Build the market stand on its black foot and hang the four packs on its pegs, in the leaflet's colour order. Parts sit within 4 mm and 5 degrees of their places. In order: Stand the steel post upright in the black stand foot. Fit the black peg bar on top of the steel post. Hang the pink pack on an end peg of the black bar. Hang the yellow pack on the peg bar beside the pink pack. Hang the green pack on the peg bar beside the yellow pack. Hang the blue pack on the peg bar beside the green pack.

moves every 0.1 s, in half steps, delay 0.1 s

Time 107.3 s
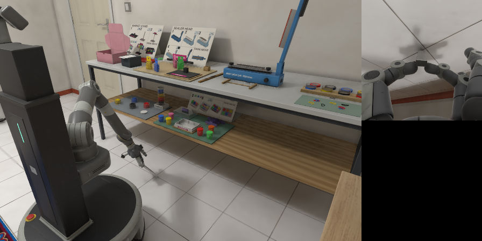C526 R423764622538592510477499597012t500480658i530595676m500515660r470597676e361613592

R496438500499500492500
R498444501499500492500
R498454501t500504498m500493498
R499470498499502498500t500503499
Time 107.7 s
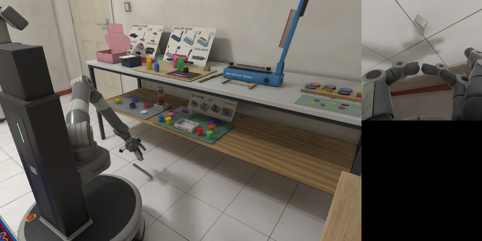C526 R422751622543590509477501597001t500484656i530595676m500509657r470597676e353604588

R500486500t500501502i500530481m500501504r500527481
Rt500503502m500500503
Rt500504501
Rt500500501m500504500r500509493
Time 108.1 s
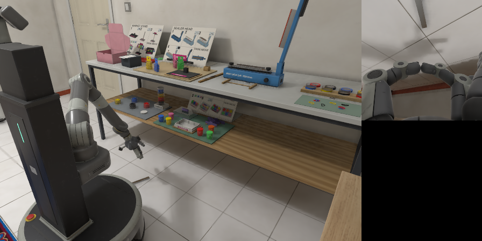C526 R422748621543590509478501597000t500487658i530623659m500508660r470621659e352601587

R503516501500496504500t500490500m500513500
R507536502499492513500t500485500m500517500
R511558500497488520500
R512570504497484525500
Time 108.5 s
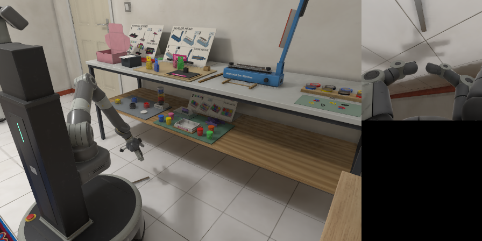C526 R423756622535593509472501596024t500476658i530625657m500523660r470625657e365602589

R512576504495482527500
R513578506495482527500
R512582504495484527500e648558491
R513582506495484527500
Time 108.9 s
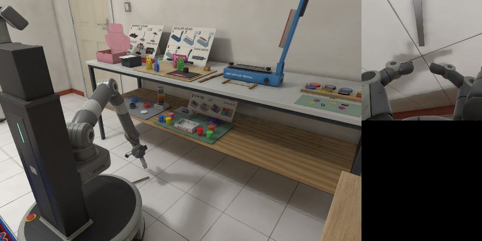C526 R425774622516598508460499592030t500472658i530625657m500525660r470625657e395612591

R513574506495486526500
R512568504495488521500
R508556503497492516500
R505542502500494511500
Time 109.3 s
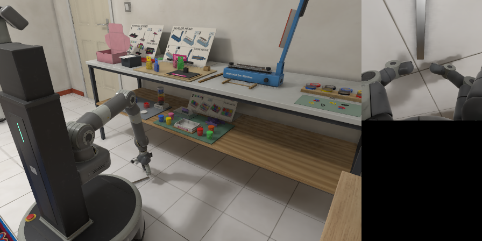C526 R427788623502600504453497588030t500472658i530625657m500525660r470625657e413624587

R503524501500498506500
R500510500
R500502500
hold
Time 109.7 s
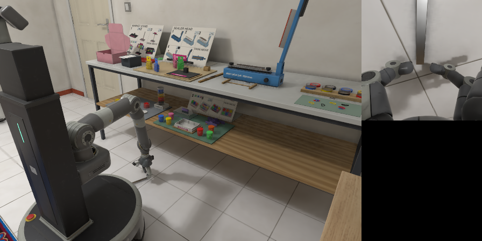C526 R427792624498600504451496587030t500472658i530625657m500525660r470625657e419631585

hold
R499512498500498500500
R497532499
R497542497
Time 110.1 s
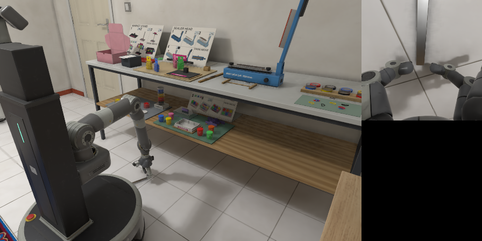C526 R427794623498600504451496587030t500472658i530625657m500525660r470625657e420632585

R499534498
R500520500
hold
hold
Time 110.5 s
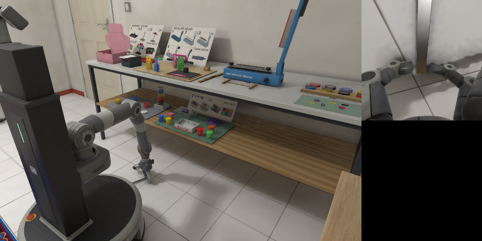C526 R427801623498600504451496587030t500472658i530625657m500525660r470625657e419640585

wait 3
R500502500
hold
R500502500
hold
